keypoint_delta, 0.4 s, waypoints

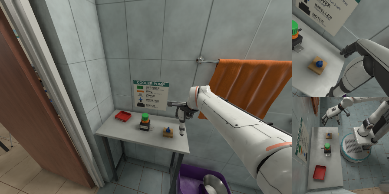R 218 435 475, 0 100 0, 18 0 98, 136, tips 21 -16 175, 33 148 177, 9 149 178, -15 57 97, -31 54 93. Camera 586, 0 46 89, 100 0 0

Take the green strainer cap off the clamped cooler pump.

R487494506502501514497501488t500511502i500486501m500488500r501500497l501502492
